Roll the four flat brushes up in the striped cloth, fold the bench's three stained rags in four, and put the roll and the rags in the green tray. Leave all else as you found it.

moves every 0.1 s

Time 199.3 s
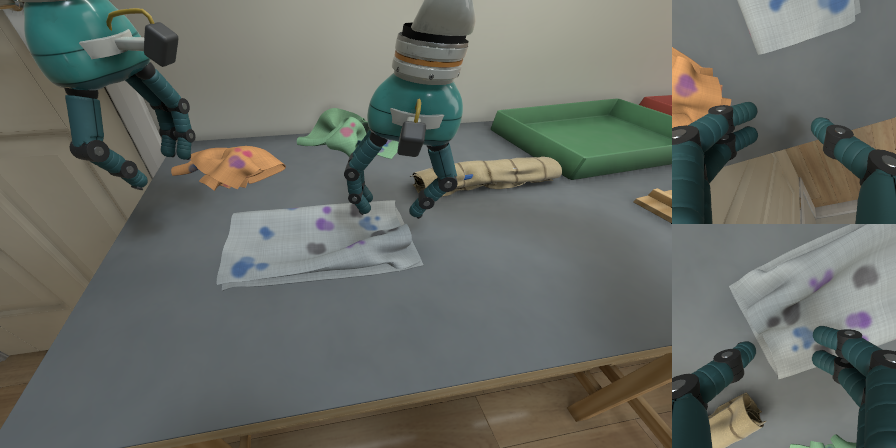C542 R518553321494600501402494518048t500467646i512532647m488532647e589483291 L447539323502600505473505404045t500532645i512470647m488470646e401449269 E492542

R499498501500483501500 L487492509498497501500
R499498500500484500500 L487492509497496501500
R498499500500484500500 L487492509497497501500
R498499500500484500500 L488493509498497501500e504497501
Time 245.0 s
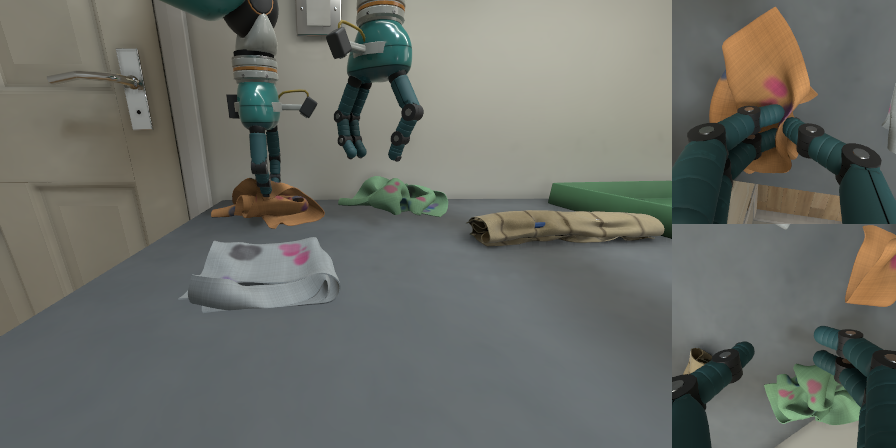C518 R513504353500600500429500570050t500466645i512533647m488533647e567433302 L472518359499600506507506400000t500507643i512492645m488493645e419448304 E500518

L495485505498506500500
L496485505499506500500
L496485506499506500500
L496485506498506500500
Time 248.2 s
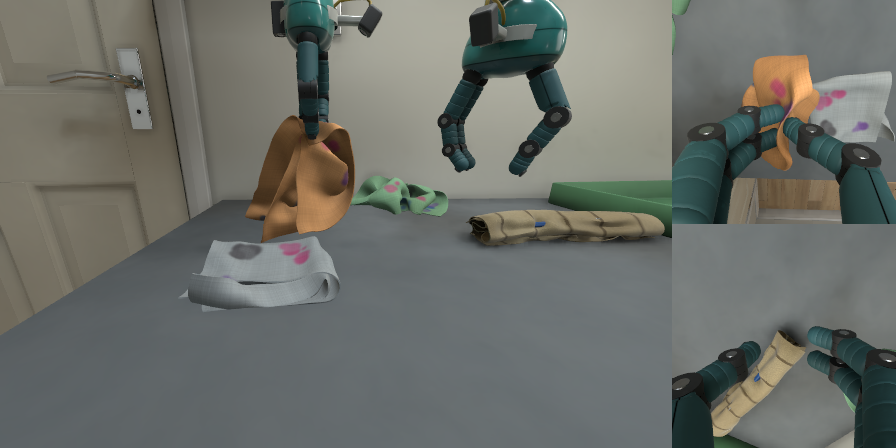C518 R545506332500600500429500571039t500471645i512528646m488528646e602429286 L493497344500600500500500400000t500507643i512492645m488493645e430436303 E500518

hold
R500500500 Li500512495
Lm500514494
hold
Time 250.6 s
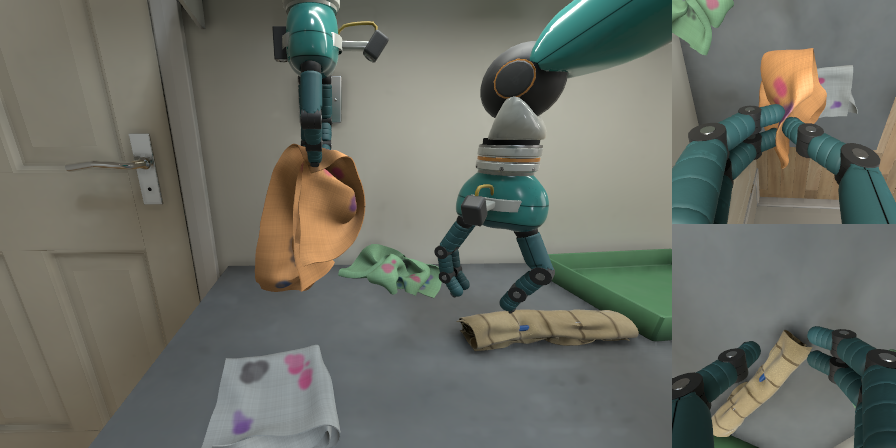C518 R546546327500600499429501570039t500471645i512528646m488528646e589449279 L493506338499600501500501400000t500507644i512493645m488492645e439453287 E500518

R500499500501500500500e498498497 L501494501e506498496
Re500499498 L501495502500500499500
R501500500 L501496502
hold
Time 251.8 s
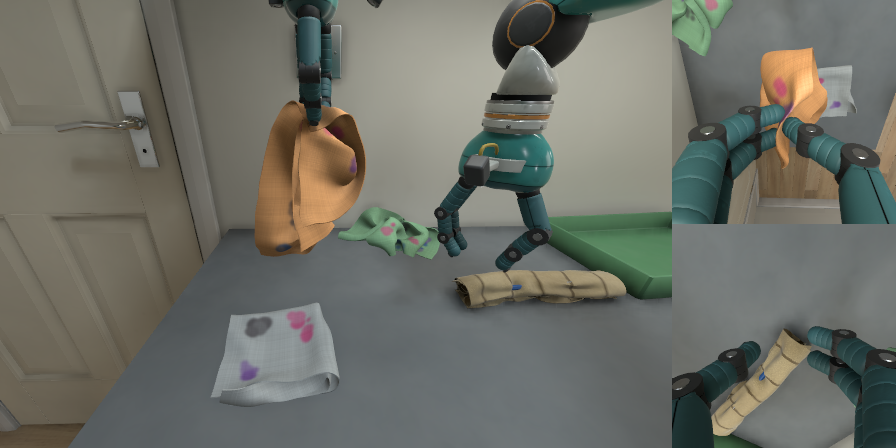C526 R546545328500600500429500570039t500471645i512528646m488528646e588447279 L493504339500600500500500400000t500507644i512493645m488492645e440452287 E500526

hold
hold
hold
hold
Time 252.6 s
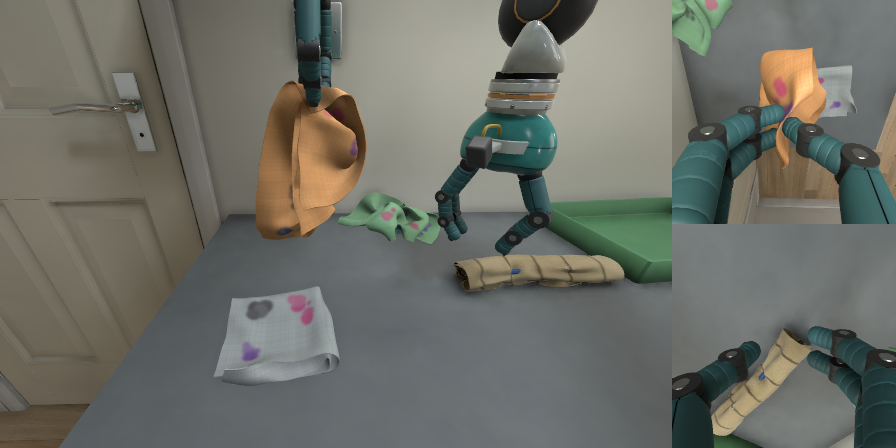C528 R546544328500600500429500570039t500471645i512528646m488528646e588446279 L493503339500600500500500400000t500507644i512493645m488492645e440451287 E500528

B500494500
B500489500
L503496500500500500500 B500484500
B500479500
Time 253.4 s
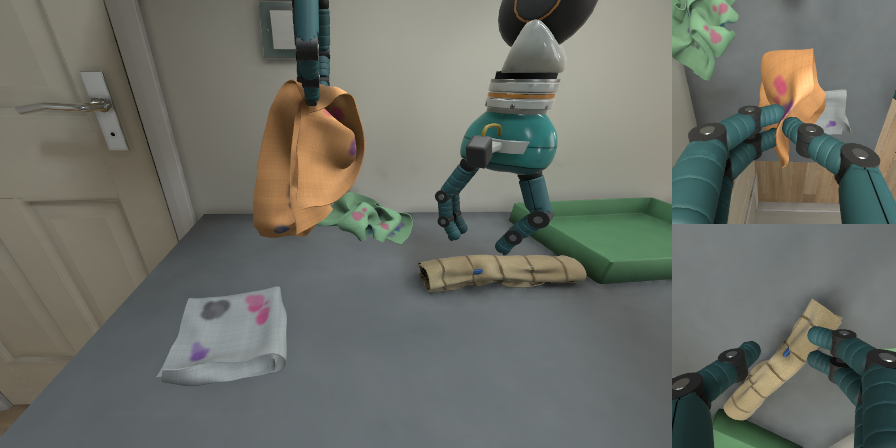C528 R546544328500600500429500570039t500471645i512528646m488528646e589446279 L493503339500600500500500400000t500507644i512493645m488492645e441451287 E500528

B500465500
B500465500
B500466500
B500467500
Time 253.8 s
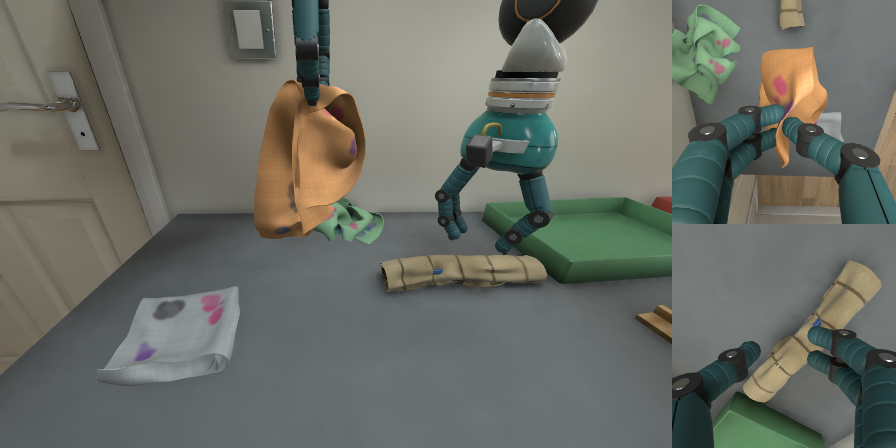C528 R546544328500600500429500570039t500471645i512528646m488528646e589446279 L493503339500600500500500400000t500507644i512493645m488492645e440451287 E500528

B500470500
B500474500
B500478500
B500483500
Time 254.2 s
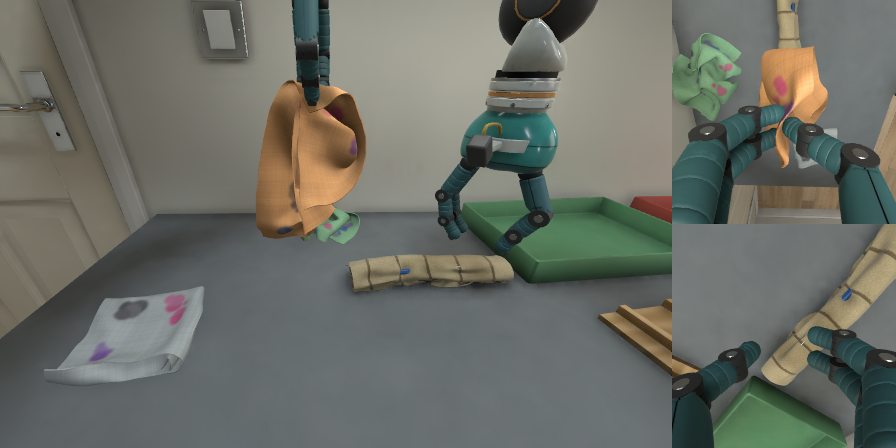C528 R546544328500600500429500570039t500471645i512528646m488528646e589446279 L493503339500600499500499400000t500507644i512493645m488492645e440451287 E500528

B500488500
B500494499
hold
hold
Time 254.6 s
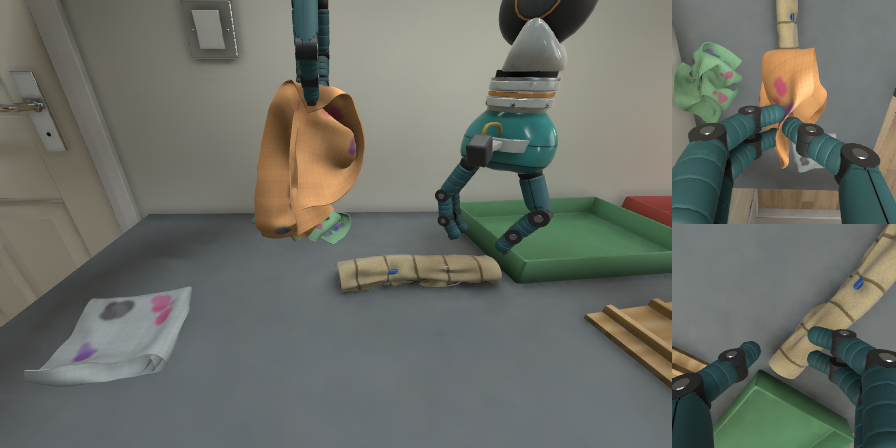C528 R546544328500600500429500570039t500471645i512528646m488528646e589446279 L493503339500600499501499400000t500507644i512493645m488492645e440451286 E500528

hold
hold
hold
L501499498500500500500
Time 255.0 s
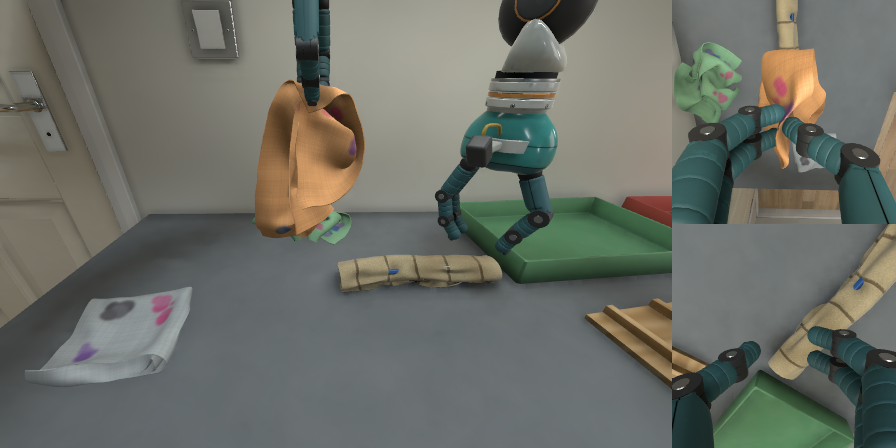C528 R546544328500600500429500570039t500471645i512528646m488528646e588446279 L493503339500600499500499400000t500507644i512493645m488492645e440451286 E500528

R502499497 L500500496500497500500
R505499495500498500500 L496502491500491500500
R508500494500497500500 L493504488500485500500
R509500495500497500500 L491506487500483500500
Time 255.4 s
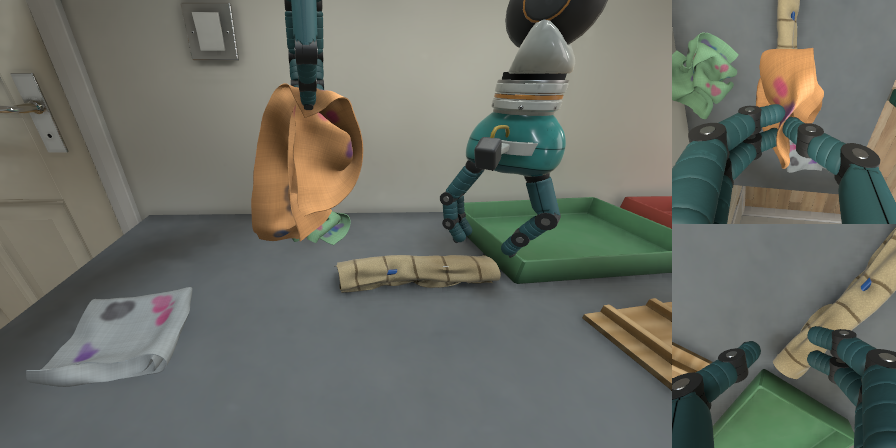C528 R548544327500600500427500569039t500471645i512528646m488528646e590446278 L491504337500600500513500401000t500507644i512493645m488492645e436451287 E500528

R509499495500496500500 L491506488500483500500
R509498495500496500500 L491504488500482500500
R509498495500497500500 L492503487500482500500
R509498495501497500500 L492503487500483500500
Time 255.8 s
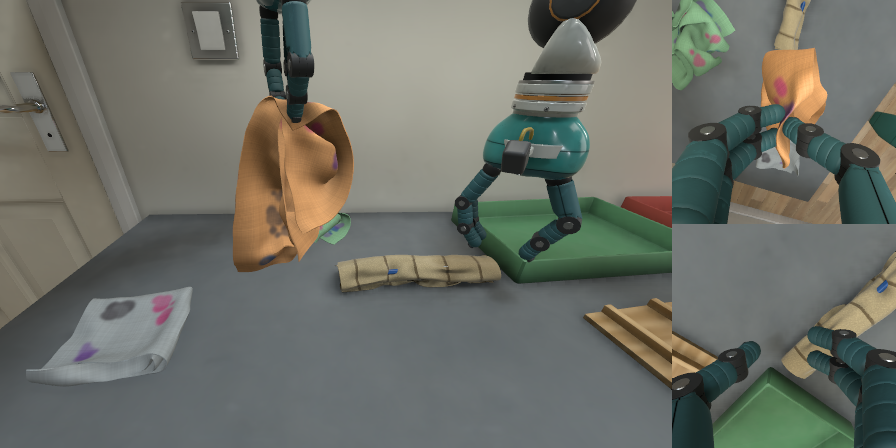C528 R552544324500600500424500565039t500471645i512528646m488528646e594446276 L488507331500600500539500408000t500507643i512493645m488493645e428451286 E500528

R509498495501496500500 L492504488500483500500
R509499494500496500500 L492504488500483500500
R509499494500497500500 L492504487499483500500
R509499494500497500500 L491504487499483500500
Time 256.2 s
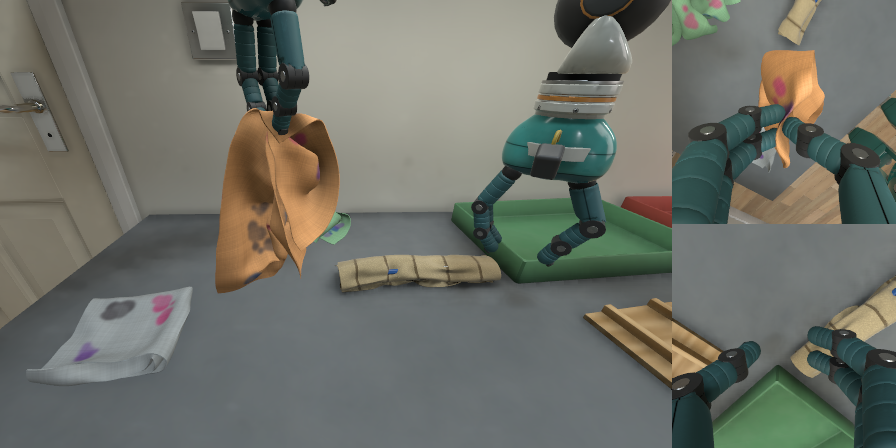C528 R556544322500600500420500561039t500471645i512528646m488528646e598445274 L484509325500600499561500421000t500507643i512493645m488493645e422451285 E500528

R510498495500497500500 L492504487500483500500
R509499495500496500500 L492503488500483500500i500512495
R509499495500496500500 L492504488500483500500
R509499495500497500500e506496495 L492504487500483500500
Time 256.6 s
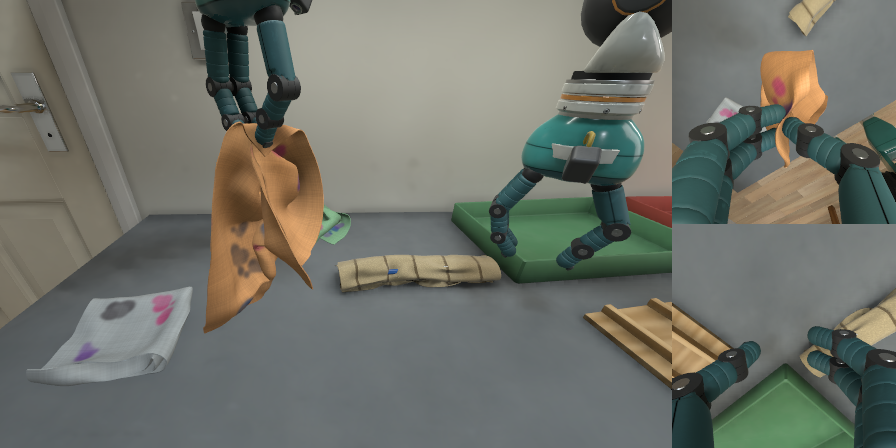C528 R560544319500600500417500556039t500471645i512528646m488528646e601445272 L480512320500600499579500439000t500507643i512493645m488493645e416451283 E500528

R509499494500497500500e506496495 L492504488500483500500
R508499494500496500500e507497494 L492504488500483500500
R509499495500496500500 L492505487500483500500
R509499495500497500500 L492505487500483500500
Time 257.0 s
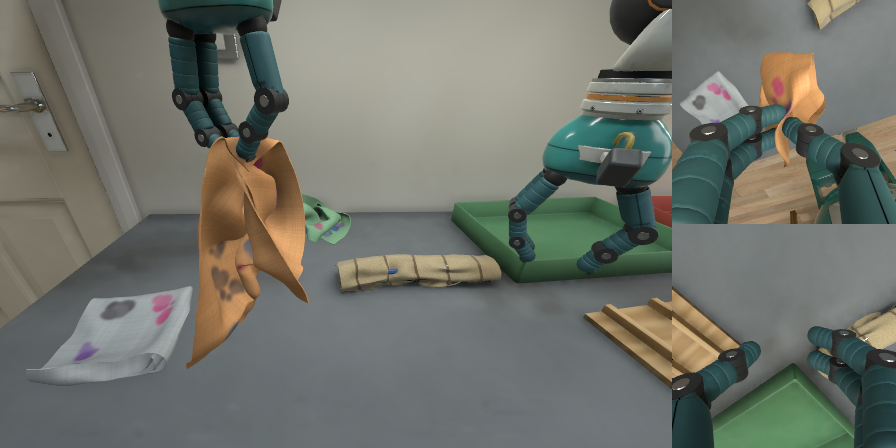C528 R564544317500600500414500551039t500471645i512528646m488528646e604443269 L477514314500600500592500462000t500507643i512493645m488493645e410450281 E500528

R508500495500498500500 L493504489500486500500e491496495
L496501495500492500500
R501499500500499500500
hold
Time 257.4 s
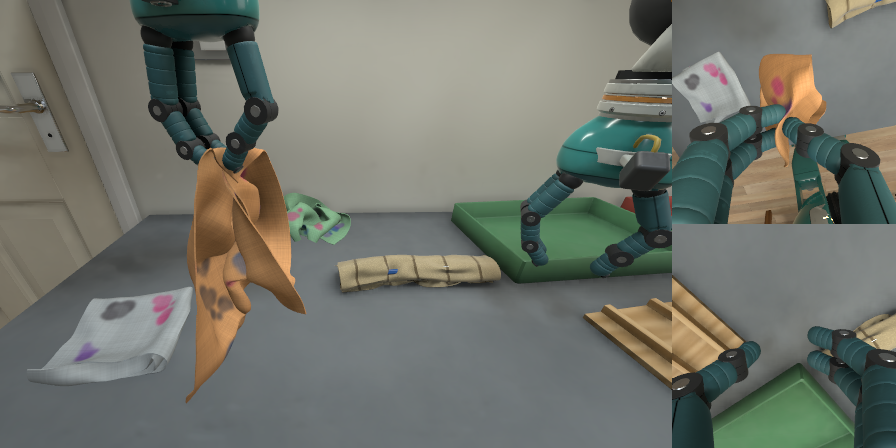C528 R566544316500600500413500549039t500471645i512528646m488528646e606443268 L475515312500600500597500475000t500507643i512493645m488493645e408449280 E500528

hold
hold
hold
R499499500 L500498500
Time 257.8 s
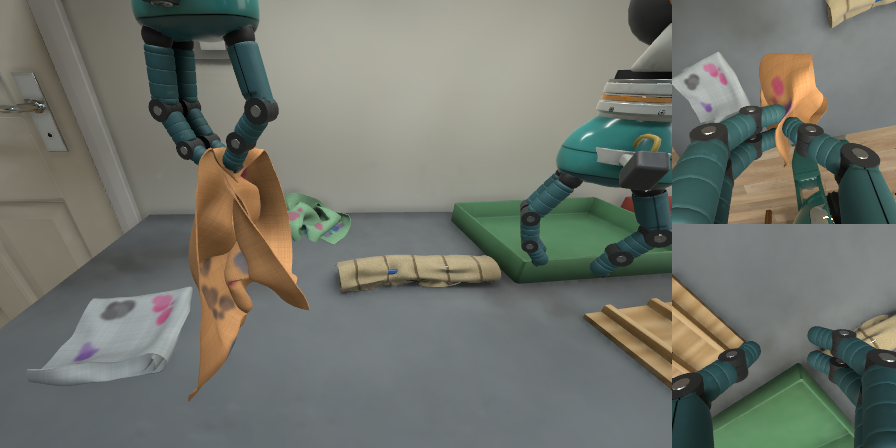C528 R566544316500600500413500549039t500471645i512528646m488528646e606443268 L475515312500600500597500475000t500507643i512493645m488493645e408449280 E500528

R499499500
hold
hold
hold
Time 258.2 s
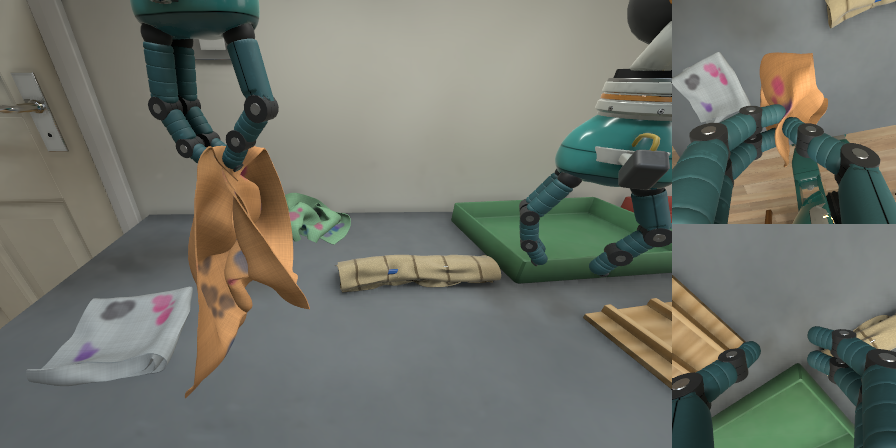C528 R566544316500600500413500549039t500471645i512528646m488528646e606443268 L475515312500600500597500475000t500507643i512493645m488493645e408449280 E500528

R505498499 L504504499
R510496498 L508509498
R512496498 L510512498
R512496498 L510511498
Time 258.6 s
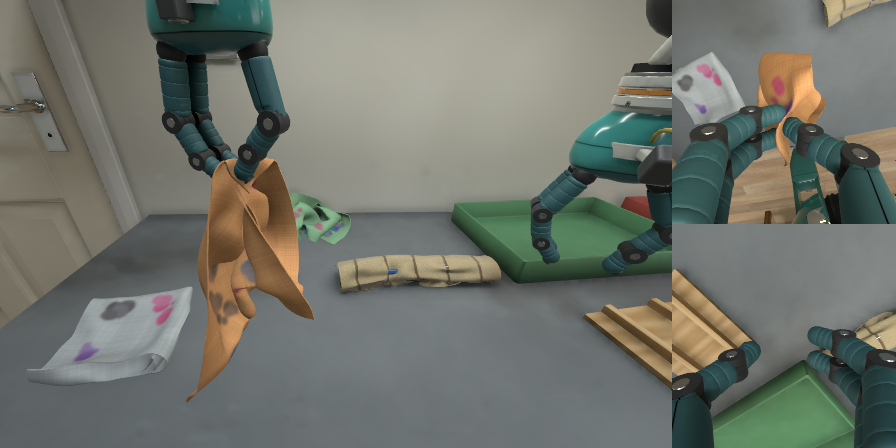C528 R569542315500600500413500549039t500471645i512528646m488528646e608443266 L478518311500600500597500475000t500507643i512493645m488493645e410451281 E500528

R511496498 L509511498
R510496499 L509511499
R509497499 L511511499
R507498499 L513511498
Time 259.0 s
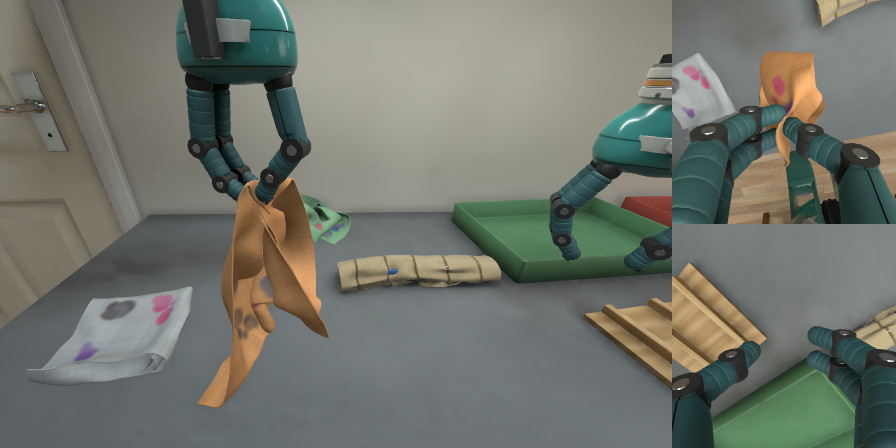C528 R574541314500600500413500549039t500471645i512528646m488528646e611442263 L482523310500600500597500475000t500507643i512493645m488493645e414454283 E500528

R505498500 L514511498
R505498500 L514511498
R505498500 L513510498
R505499499 L514510498
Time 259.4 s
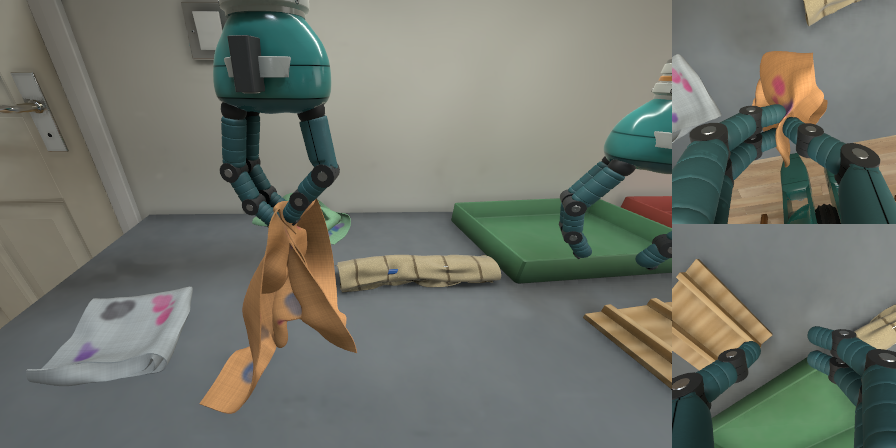C528 R576540314500600500413500549039t500471645i512528646m488528646e613442262 L488528309499600500597500475000t500507643i512493645m488493645e419456285 E500528

R505498499 L514510498
R506498499 L513511498
R505498500 L513511498
R505499500 L514511498
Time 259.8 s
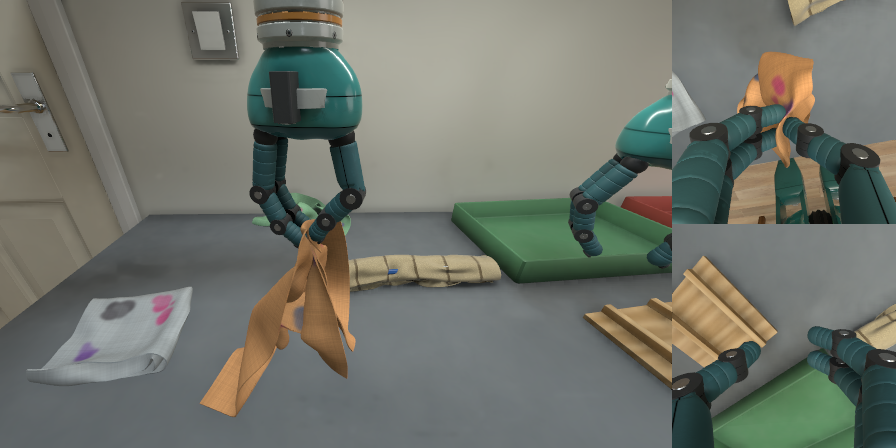C528 R578539314500600500413500549039t500471645i512528646m488528646e614442260 L494532309499600500597500475000t500507643i512493645m488493645e424459286 E500528

R505499500 L514510498
R505498500 L514510498
R505498499e501496497 L514511498
R505498499 L513511498
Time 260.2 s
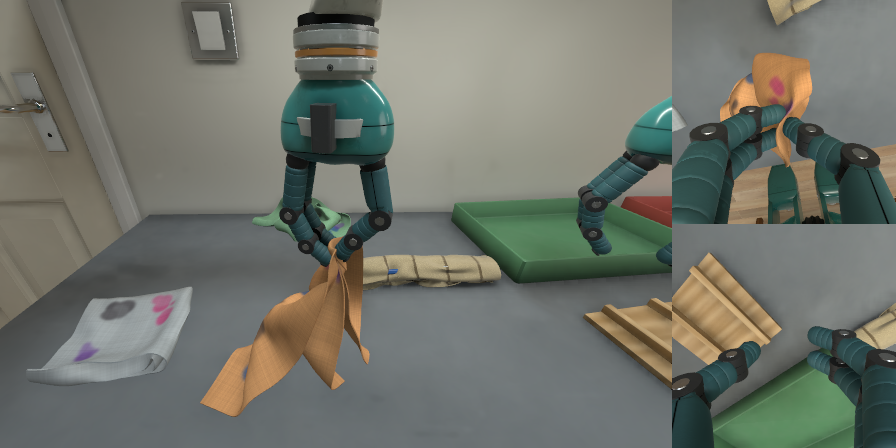C528 R580539314500600500413500549039t500471645i512528646m488528646e615442259 L500537308499600500597500475000t500507643i512493645m488493645e430463288 E500528

R505498500 L513510498
R505498500 L514510498
R505498500 L514511498
R505498499 L513511498
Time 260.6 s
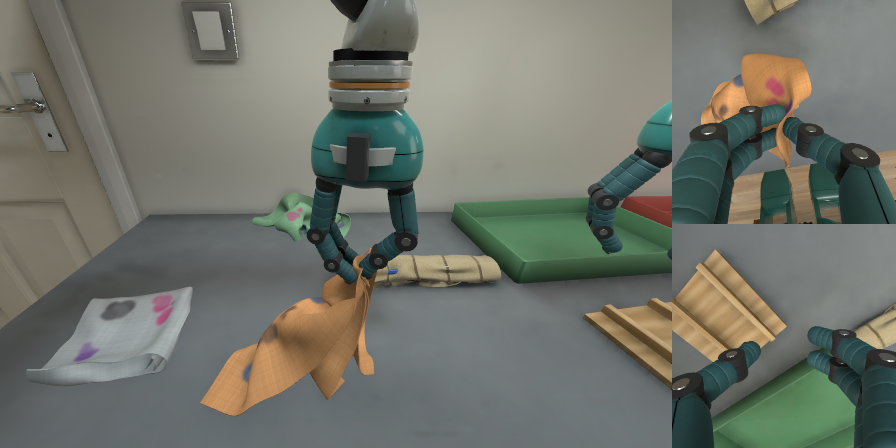C528 R583538314500600500413500549039t500471645i512528646m488528646e616441258 L506542307499600500597500475000t500507643i512493645m488493645e436466288 E500528

R505498499 L513511498
R505498500 L514510498
L514509498
R501500500 L513509498501500501500
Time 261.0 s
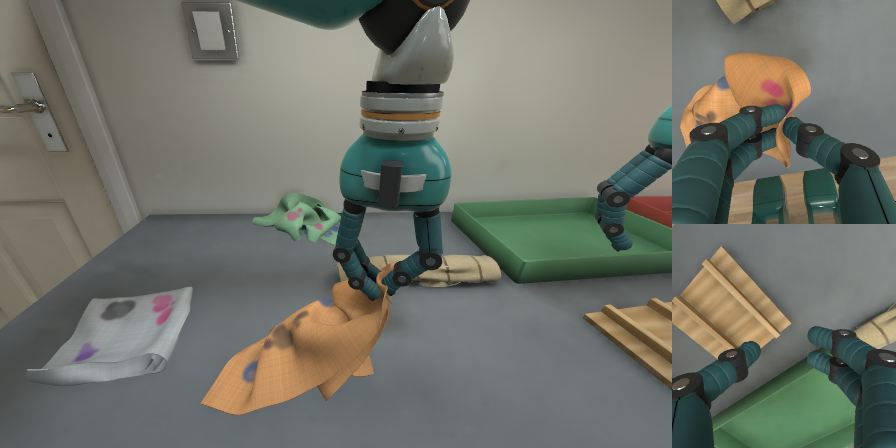C528 R585537313500600500413500549039t500471645i512528646m488528646e617441257 L512546306499600500597500475000t500507643i512493645m488493645e442469288 E500528

L513509498501500502500
L513508498501500503500
L513507498
L513508498501500502500
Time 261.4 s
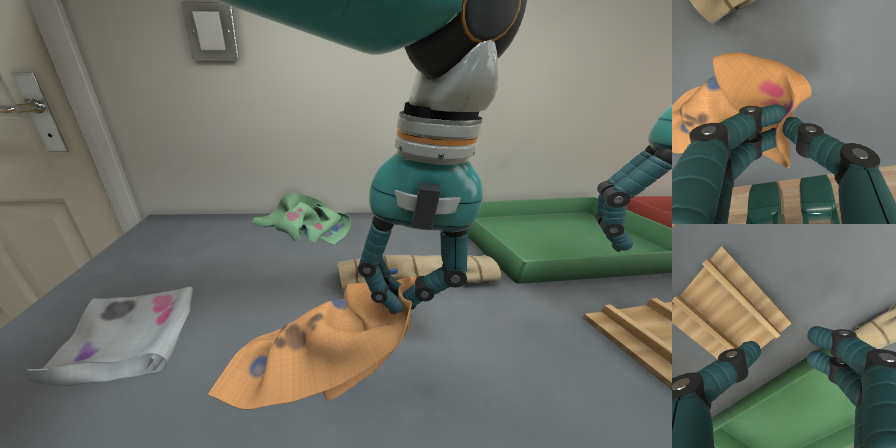C528 R585537313500600500413500549039t500471645i512528646m488528646e617441257 L518550305496600501597504475000t500507643i512493645m488493645e450471288 E500528

L513508498501500502500
L513508498500500502500
L513508498500500502500
L513509497501500502500
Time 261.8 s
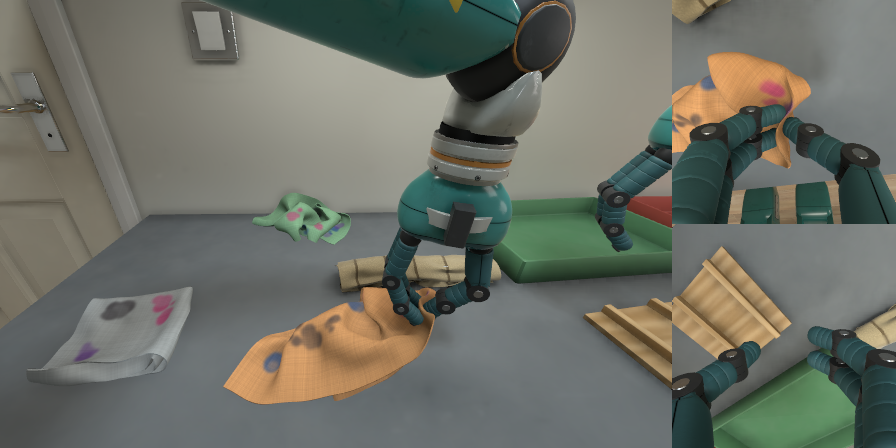C528 R585537313500600500413500549039t500471645i512528646m488528646e617441257 L523554304493600501596507475000t500507643i512493645m488493645e458474286 E500528

L513508498501500502500
L513508498501500502500
L513508498501500502500
L513508498501500502500
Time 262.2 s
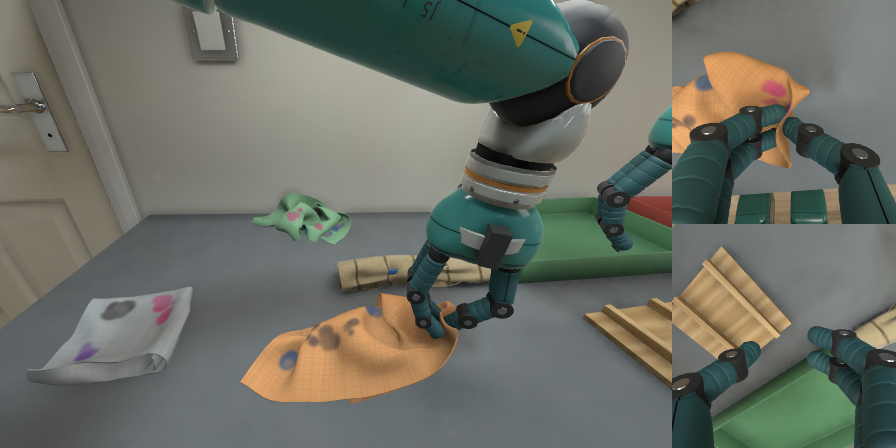C528 R585537313500600500413500549039t500471645i512528646m488528646e617441257 L529557303489599503596511475000t500507643i512493645m488493645e466476283 E500528

L513508498501500502500
L512508498501500502500
L507505499
hold
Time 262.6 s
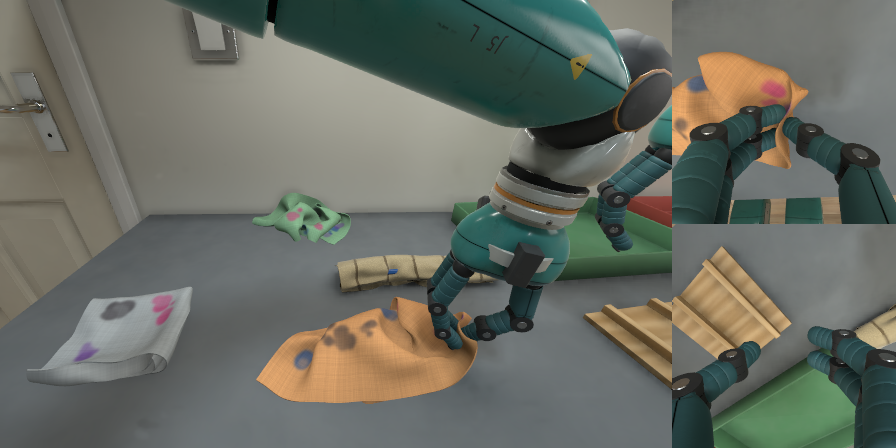C528 R585537313500600500413500549039t500471645i512528646m488528646e617441257 L534560303487599504596514475000t500507643i512493645m488493645e473479280 E500528

L500500500500500500500
hold
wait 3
R500501500
hold
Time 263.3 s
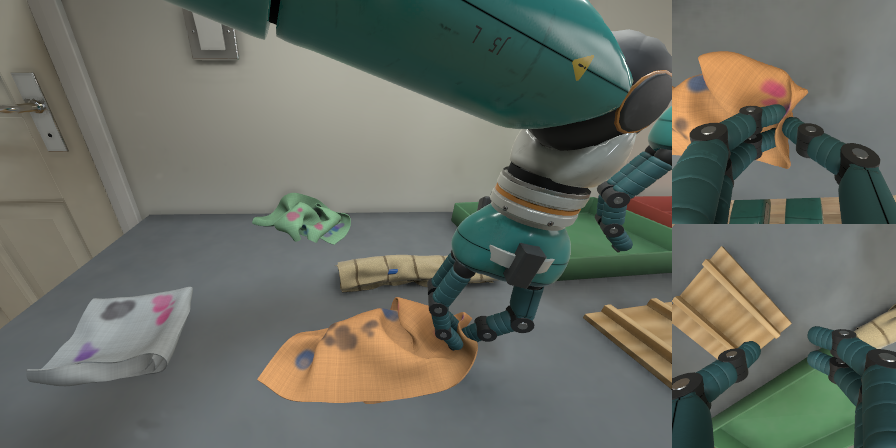C528 R585537313500600500413500549039t500471645i512528646m488528646e617441257 L534560303487599504596514475000t500507643i512493645m488493645e473479280 E500528

L500501501
hold
hold
hold
E500509
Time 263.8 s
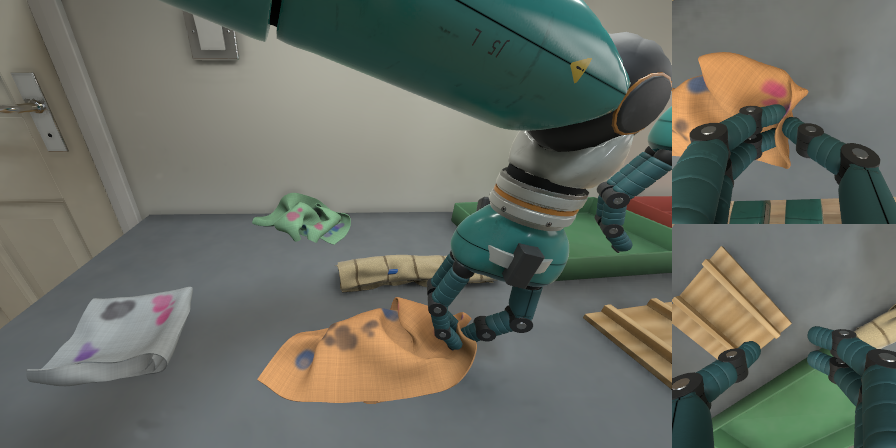C528 R585537313500600500413500549039t500471645i512528646m488528646e617441257 L534561303487599504596514475000t500507643i512493645m488493645e473479280 E500528

E500530
E500554
E500566
E500556
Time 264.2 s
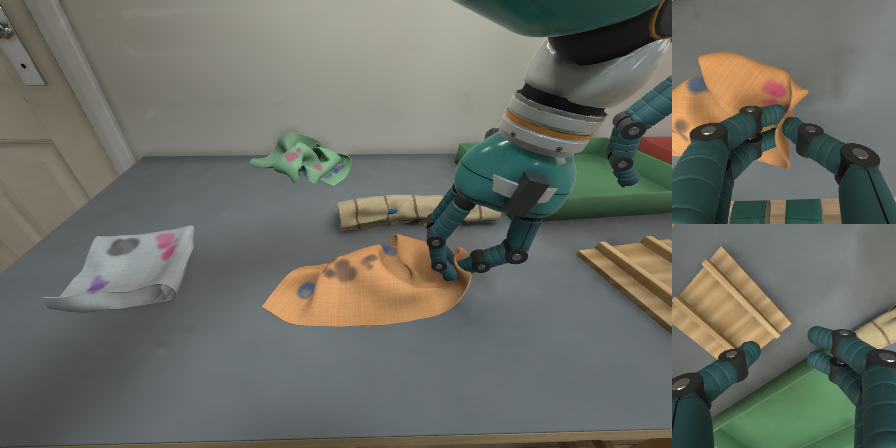C540 R585533315500600500413500549039t500471645i512528646m488528646e617437259 L534556305487599504596514475000t500507643i512493645m488493645e473474282 E500540

hold
hold
hold
hold
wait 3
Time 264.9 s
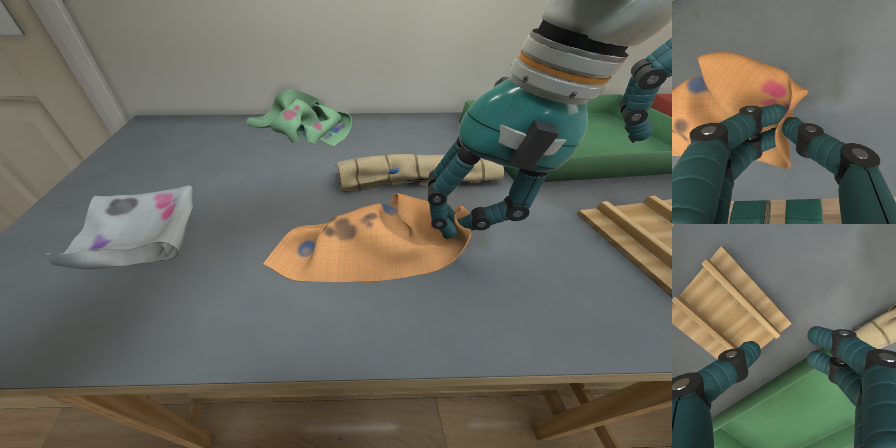C545 R585531316500600500413500549039t500471645i512528646m488528646e617435259 L534554305487599504596514475000t500507643i512493645m488493645e473473283 E500545

L499503500500500501500
L499507500
L500509499500500501500
L500509500500500501500
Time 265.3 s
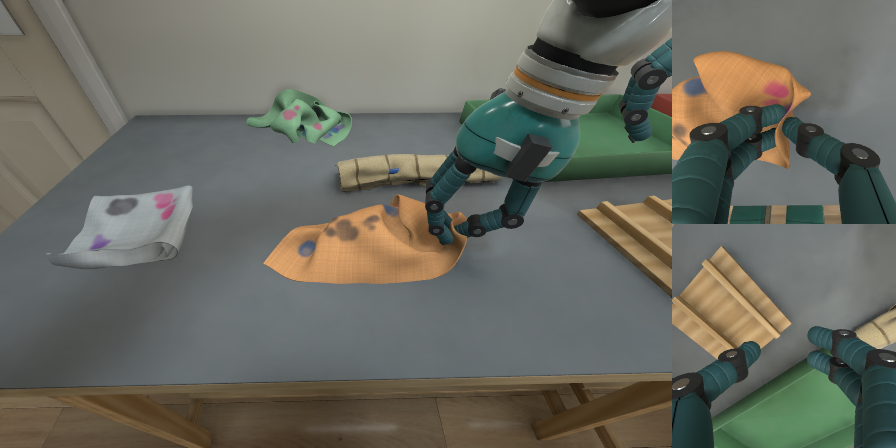C545 R585531316500600500413500549039t500471645i512528646m488528646e617435259 L533557305485599504596515475000t500507643i512493645m488493645e474474282 E500545

L499508500500500501500
L499508500501500501500
L500509500501500501500
L500509500500500501500
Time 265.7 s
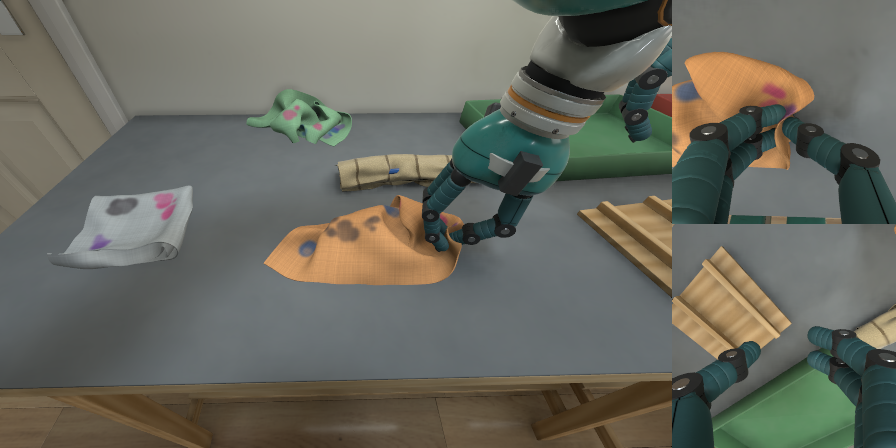C545 R585531316500600500413500549039t500471645i512528646m488528646e617435259 L533561306484599505595517475000t500507643i512494645m488493645e476477281 E500545

L500507499500500502500m500514494
L501505499500500502500
L502504498t500489495i500508497m500509496
L502502498500500501500t500500499i500499500m500499499
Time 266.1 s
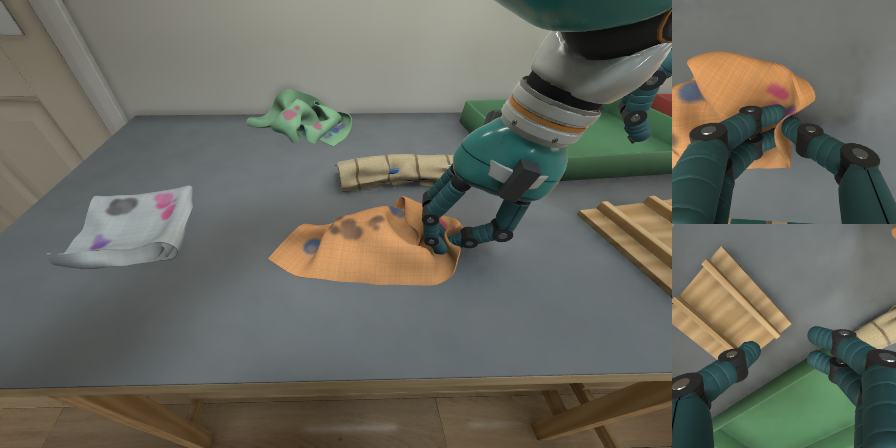C545 R585531316500600500413500549039t500471645i512528646m488528646e617435260 L533562306481598505595519475000t500507643i512493645m488493645e478478280 E500545

L502501498500499501500t500508502i500493502m500493501
L502500499500499501500t500509502i500492502m500493501
Lt500515503i500488502m500488502
L501500499500499501500m500493501
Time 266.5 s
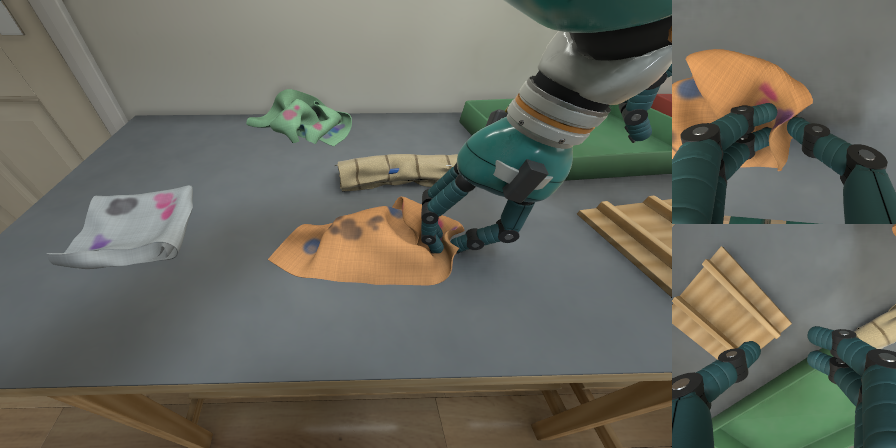C545 R585531316500600500413500549039t500471645i512528646m488528646e617435260 L534562306480598505595521477011t500513644i512484647m488484647e479478279 E500545

L502500499t500517502i500491500m500492500
L503500499500499501500t500516503i500497500m500497500
L502500499t500520502i500496500m500495500
L502500499500499501500t500518502i500497500m500496500
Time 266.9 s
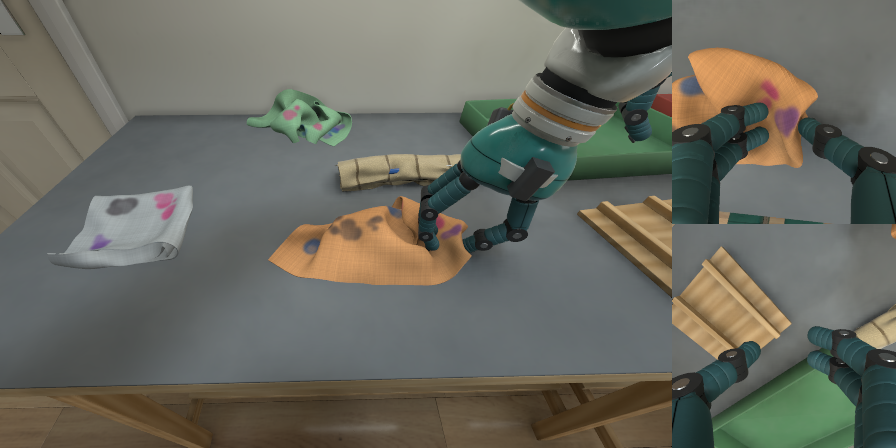C545 R585531316500600500413500549039t500471645i512528646m488528646e617435260 L534561306478597505595522478027t500522644i512478647m488479647e481478278 E500545

L502500499500499501500t500520502i500495500m500494500
L503500499500499501500t500518502i500495500m500495500
L503500499500499501500t500518501i500495500m500494500
L502501498500499501500t500516501i500496500m500496500
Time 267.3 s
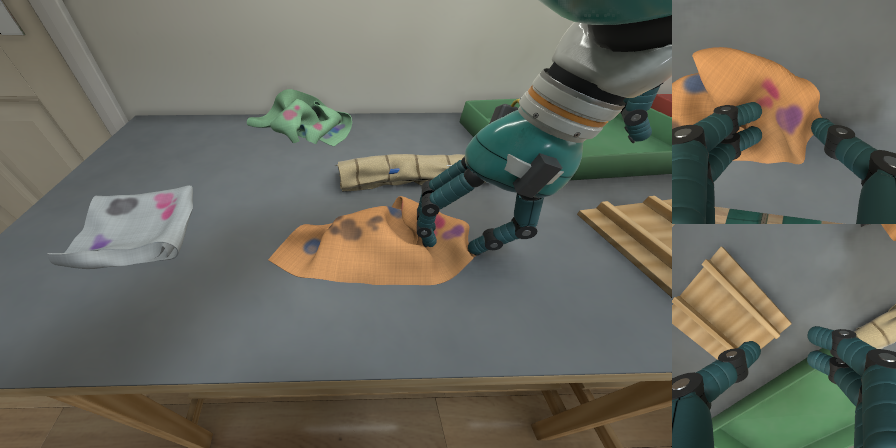C545 R585531316500600500413500549039t500471645i512528646m488528646e617435260 L534560306477597505595524480043t500533645i512473647m488473647e482478277 E500545

hold
Lt500508501i500502500m500502500
L502502499t500494500i500508499m500507499
Lt500484498i500514497m500513497
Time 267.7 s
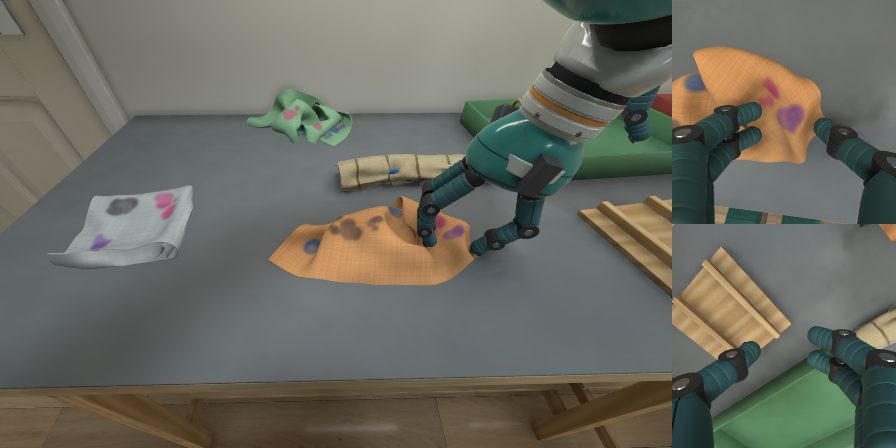C545 R585531316500600500413500549039t500471645i512528646m488528646e617435260 L535560306477597505595524480040t500533645i512475647m488475646e483478277 E500545

Lt500478495i500517495m500517495
Lt500481495
L501499499500500501500t500494498i500503499m500503499
L503499499t500506503i500492503m500492503
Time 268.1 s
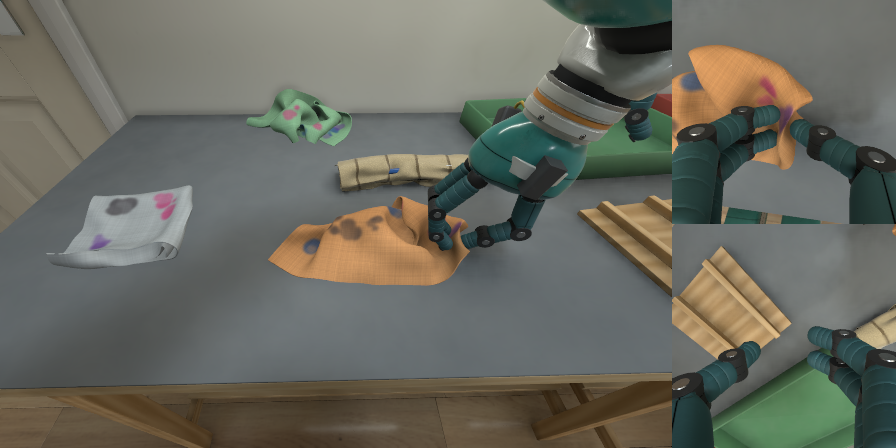C545 R585531316500600500413500549039t500471645i512528646m488528646e617435259 L535560305476597505595525480009t500514641i512488643m488488643e484478276 E500545

L504499499500499501500t500521505i500478504m500478504
L504499499t500511504i500488503m500488503
L503499499t500514502i500485501m500486501
L503499499t500504501i500495501m500496501
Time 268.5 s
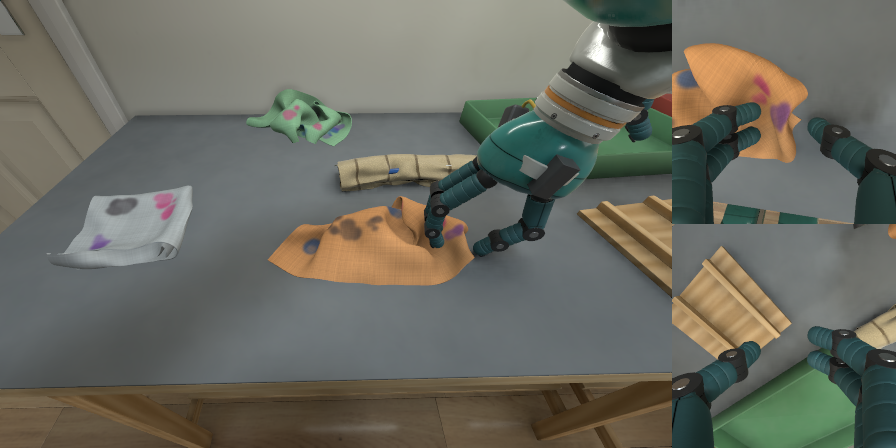C545 R585531316500600500413500549039t500471645i512528646m488528646e617435259 L536560305475597505595525481042t500531645i512471646m488471646e486478275 E500545

L503499499500499501500t500511500i500488500m500489500
L504499499t500503500i500496500m500496500
L504499499t500510500i500489500m500489500
L503499499500499501500t500504500i500497500m500497500
